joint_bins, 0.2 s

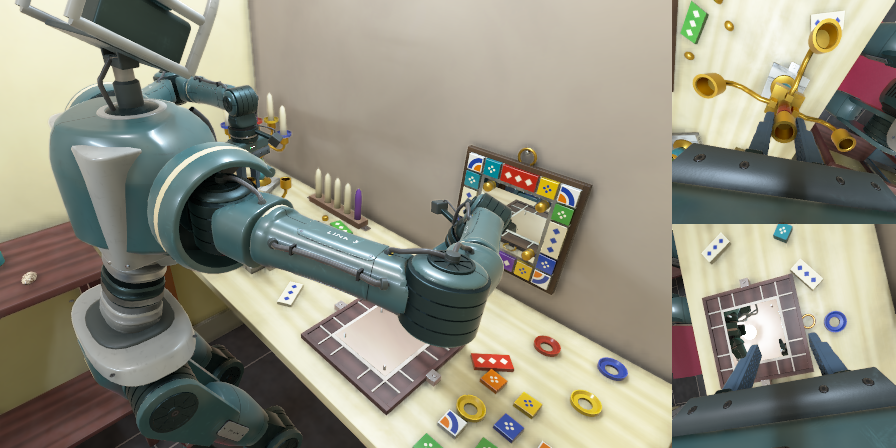R joints 89 77 -100 101 -68 70 -71, 417 -333 152, 0 42 -91, 100 0 0, 67. L joints 90 47 -84 136 94 -94 -169, 302 144 218, 0 0 -100, -98 -20 0, 28. Torso joints 406. Base. Camera -180 -712 707, 57 63 -53, 75 -66 1

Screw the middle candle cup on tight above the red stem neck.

128 128 128 128 128 128 128 155 128 128 128 129 126 128 129 38 128 128 128 128
